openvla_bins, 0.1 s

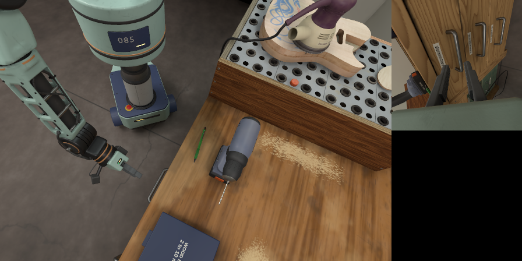R -194 159 698, 61 60 51, -67 6 74, 27. Camera 814, 11 -43 -90

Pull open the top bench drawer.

136 135 136 128 128 128 85
